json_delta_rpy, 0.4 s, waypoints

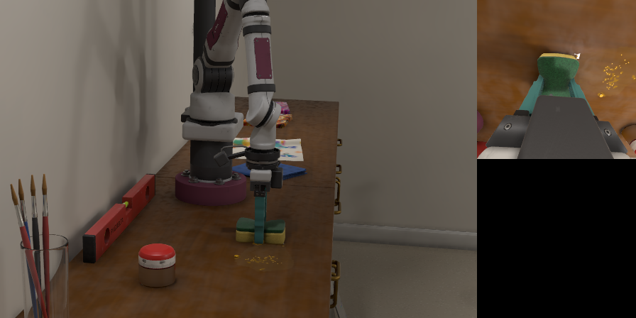R 150 -277 12, 1 1 -100, 3 -100 -1, 46. Camera 288 -1694 509, -13 96 -24, 99 14 3

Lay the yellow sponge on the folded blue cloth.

{"arm": {"position": {"x": -0.7, "y": -53.1, "z": -2.5}, "rotation": {"roll": -0.2, "pitch": 0.3, "yaw": 0.0}, "grip": 0.55}}
